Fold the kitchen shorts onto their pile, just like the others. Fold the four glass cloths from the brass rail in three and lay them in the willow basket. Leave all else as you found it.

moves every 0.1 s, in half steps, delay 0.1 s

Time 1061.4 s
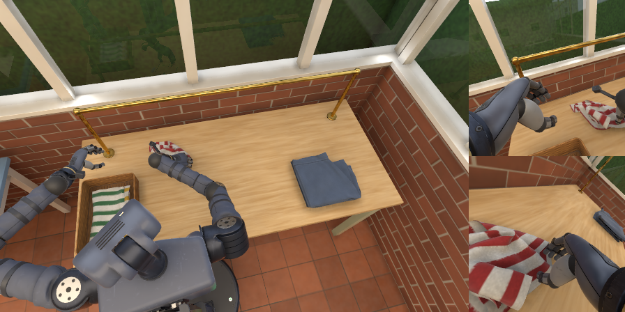C560 R440814415497600508586499550040t515519624i521575625m504574625r487575622l473577609e488768356 L365752390542580542520537409040t515481624i521426625m504425625r488425621l472422610e315709276

R500510500
hold
hold
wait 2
Rt500505500i500495500m500495500r500495500l500494500
hold
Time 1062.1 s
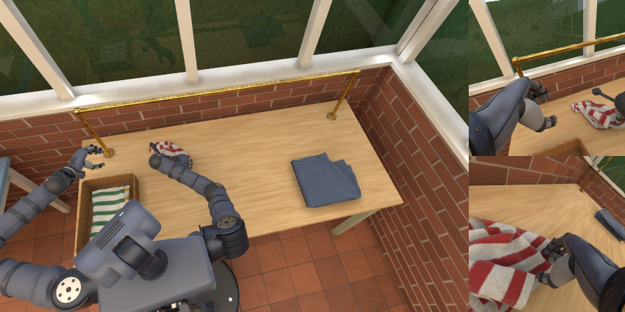C560 R440816415497600508586499550038t515520624i521574625m504574625r487574622l473576609e488768356 L365752390542580542520537409040t515481624i521426625m504425625r488425621l472422610e315709276

Ri500495500m500495500r500495500l500494500
Rt500504500i500495500m500495500r500495500l500495500
Ri500495500m500495500r500495500l500495500
Rt500504500i500495500m500495500r500495500l500495500
Rt500504500i500495500m500495500r500495500l500496500
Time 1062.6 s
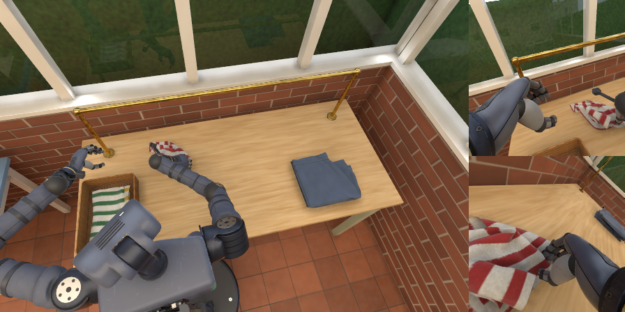C560 R440816415497600508586499550024t515527624i521565625m504565625r487565622l472566609e488768356 L365752390542580542520537409040t515481624i521426625m504425625r488425621l472422610e315709276

Rt500504500i500495500m500495500r500495500l500496500
Rt500504500i500495500m500495500r500495500l500496500
Rt500504500i500495500m500495500r500495500l500496500
Rt500504500i500494500m500495500r500495500l500496500
Rt500504500i500494500m500495500r500495500l500496500
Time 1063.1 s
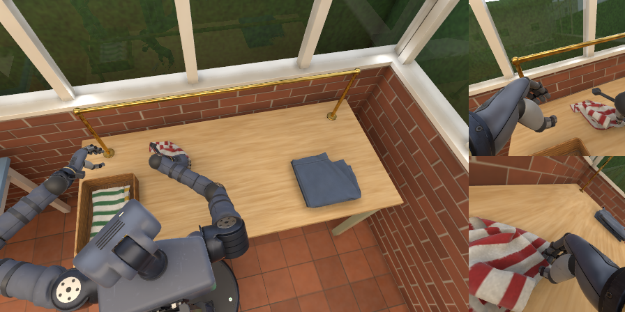C560 R440816415497600508586499550010t515532624i521558626m504558625r487558622l472560609e488768356 L365752390542580542520537409040t515481624i521426625m504425625r488425621l472422610e315709276

Rt500505500i500494500m500495500r500495500l500496500
Rt500505500i500494500m500495500r500495500l500496500
Rt500505500i500494499m500495500r500495500l500496500
Rt500505500i500494498m500495500r500494500l500496500
Rt500506500m500495500l501495500
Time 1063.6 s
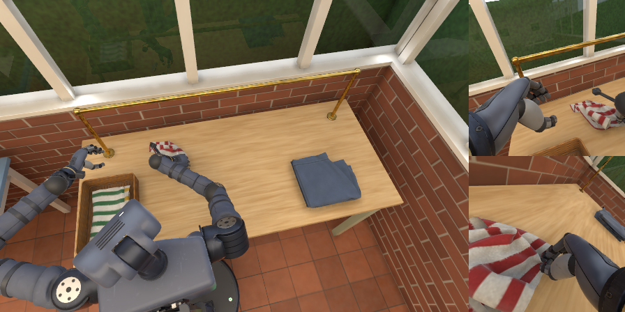C560 R440815415497600508586499550000t515537625i521551626m504551626r487550622l472554609e488768356 L365752390542580542520537409040t515481624i521426625m504425625r488425621l472422610e315709276

Rt500508500l501495500
Rt500508498m500498499
Rt501517494i498491497m500495497
Rt502524490i498486495m501493496
Rt503525490i498486494m501492496
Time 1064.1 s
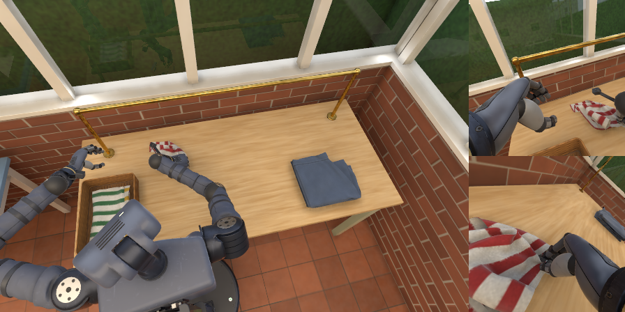C560 R440815415497600508586499550000t515539626i522550626m504550626r487547622l473549609e488768356 L365752390542580542520537409040t515481624i521426625m504425625r488425621l472422610e315709276

hold
hold
Rt503524490
hold
R502502500
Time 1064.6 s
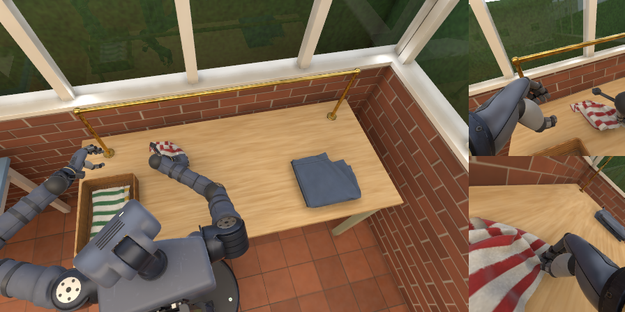C560 R440815415497600508586499550000t514539625i521551626m504550626r487547622l473549609e488768356 L365752390542580542520537409040t515481624i521426625m504425625r488425621l472422610e315709276

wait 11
R500498500
R500494500
R500486500
R502478500
R502474500502498498500
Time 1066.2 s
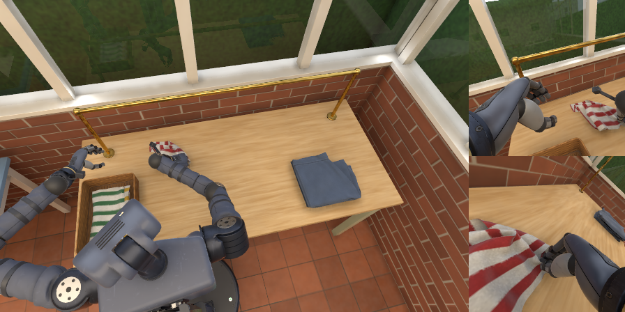C560 R440812415497600508586498551000t514539625i521551626m504550626r487547622l473549609e489768357 L365752390542580542520537409040t515481624i521426625m504425625r488425621l472422610e315709276

R500472500502494498500
R500472500502490498500
R500470500504486498500
R500470498504486498500
R502472498504486498500
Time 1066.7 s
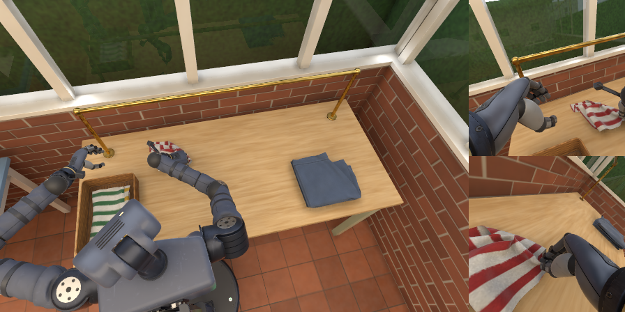C560 R440805415498599511581495558000t514539625i521551626m504550626r487547622l473549609e492767358 L365752390542580542520537409040t515481624i521426625m504425625r488425621l472422610e315709276

R502472496503486496500
R502472496503486496500
R502470498504486498500e520490514
R502470498504486498500
R503472496504486498500
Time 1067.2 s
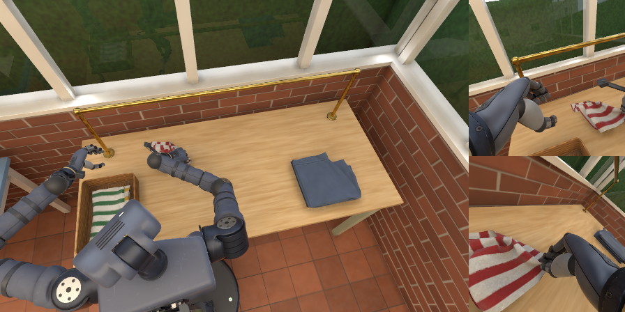C560 R440797414500599514572490569000t514540625i521550626m504550626r487547622l473549609e496765361 L365752390542580542520537409040t515481624i521426625m504425625r488425621l472422610e315710276

R503472496504486498500
R503472494503486496500
R503470494503486496500
R503470494504486498500
R503472496504486498500e520486512
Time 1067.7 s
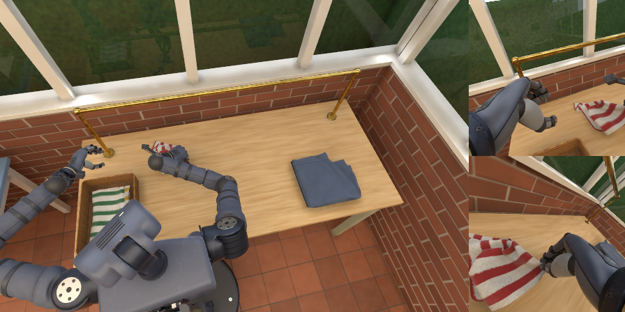C560 R441789413501598518562486577000t514540625i521550626m504550626r487547622l473549609e501763363 L365752390542580542520537409040t515481624i521426625m504425625r488425621l472422610e315709276

R503476496504488498500e520478516
R502478496502490498500e518478516
R502484496502492498500e513484510
R502488496502494498500
hold
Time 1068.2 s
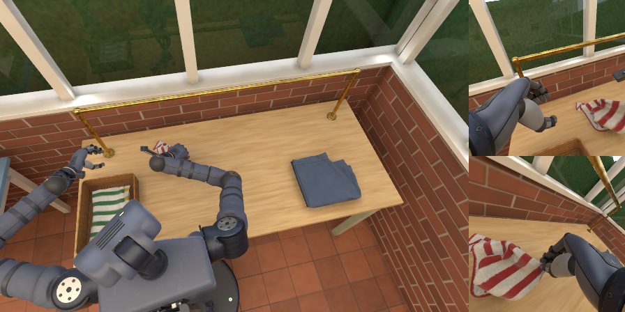C560 R442784412501598520555483582000t514540625i521550626m504550626r487547622l473549609e505758366 L365752390542580542520537409040t515481624i521426625m504425625r488425621l472422610e315709276

hold
hold
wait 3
R502492500500496500500
R502486500502494500500
R504476500504492500500
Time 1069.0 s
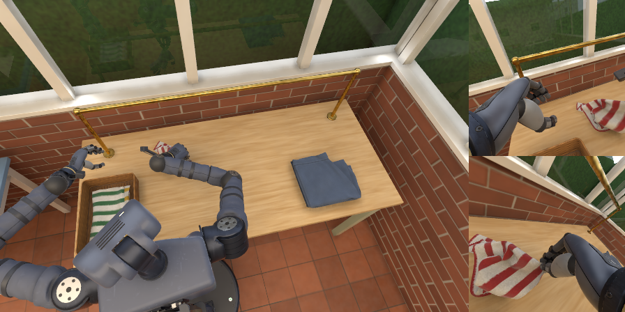C560 R442783412501598520553482583000t514540625i521550626m504550626r487547622l473549609e506758366 L365752390542580542520537409040t515481624i521426625m504425625r488425621l472422610e315709276

R504470498506490499500
R506462497506486499500
R506458497508484499500
R506456499508484499500
R506458497508484499500
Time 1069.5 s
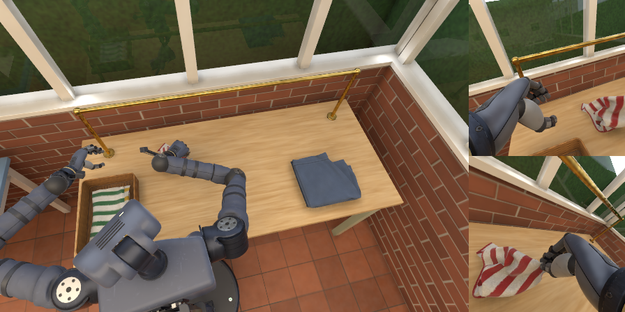C560 R443774411499597526543477587000t514540625i521550626m504550626r487547622l473549609e510754368 L365752390542580542520537409040t515481624i521426625m504425625r488425621l472422610e315709276

R506456497508484499500
R506456497508484499500e524476511
R506456497506484499500
R507458495506486499500
R507458495508486499500
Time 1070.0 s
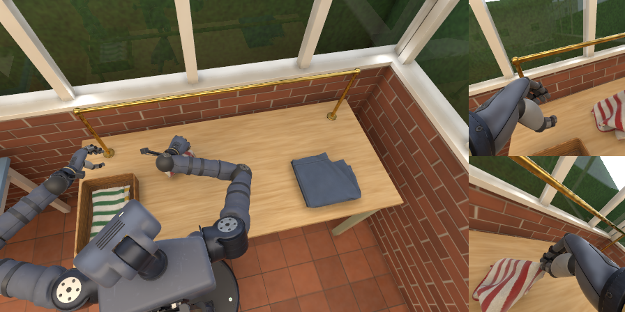C560 R445761411495594533529470591000t514540625i521550626m504550626r487547622l473549609e516749370 L365752390542580542520537409040t515481624i521426625m504425625r488425621l472422610e315709276

R505458495508484499500
R506456497508484499500
R508456497508484499500
R507456495506486499500
R507456495506488499500e517474506
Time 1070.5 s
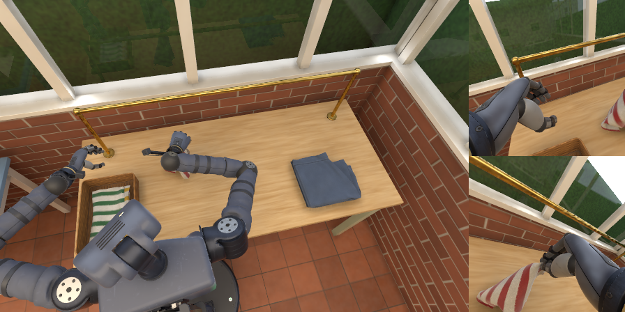C560 R446751410491592538516464592000t514540625i521550625m504550626r487547622l473549609e522744371 L365752390542580542520537409040t515481624i521426625m504425625r488425621l472422610e315709276

R505458495506490499500
R505458495504492502500
R505456495504492502500
R507456495504492502500
R507456495504492502500
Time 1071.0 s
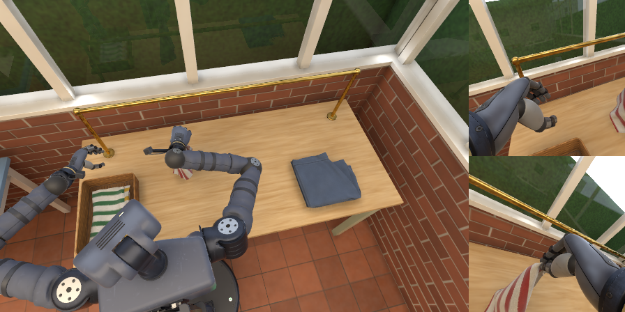C560 R448738409487590542508459591000t514540625i521550625m504550626r487547622l473549609e525739373 L365752390542580542520537409040t515481624i521426625m504425625r488425621l472422610e315709276

R507458495504492502500
R507458495504492502500
R507458493504492502500e510478503
R507456493506492501500e512476503
R507458493506492501500e512478503
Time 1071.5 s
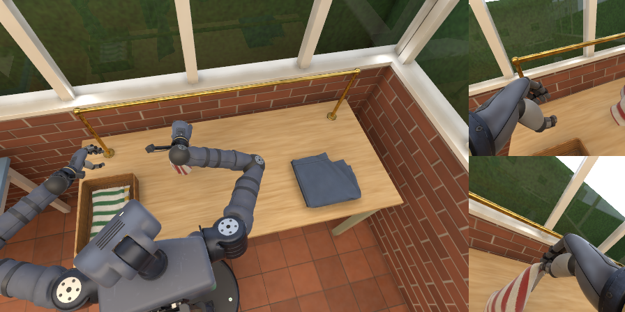C560 R449726407483588544502455589000t514540625i521550625m504550626r487547622l473549609e528734373 L365752390542580542520537409040t515481624i521426625m504425625r488425621l472422610e315709276

R507458493504492502500
R507456493504492502500
R507456493504492502500
R507458491504492502500
R509458491504492502500
